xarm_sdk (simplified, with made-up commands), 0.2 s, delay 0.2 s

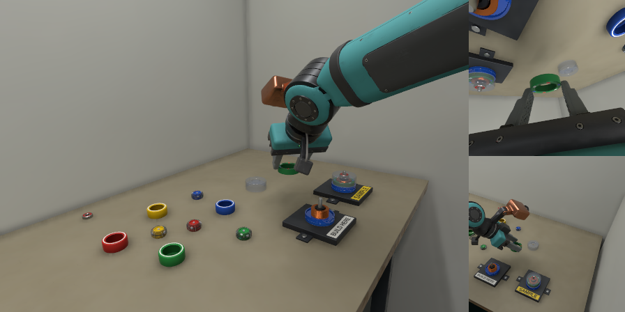R 470 -323 100, 38 -57 -73, 83 55 0, 48. Base. Camera 288 268 300, 46 -84 -28, -88 -46 -4
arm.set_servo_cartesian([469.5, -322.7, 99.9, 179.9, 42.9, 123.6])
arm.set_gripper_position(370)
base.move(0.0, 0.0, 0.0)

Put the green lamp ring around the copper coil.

arm.set_servo_cartesian([404.1, -268.7, 100.5, 180.2, 42.6, 103.7])
arm.set_gripper_position(317)
base.move(0.1, 0.0, 0.0)
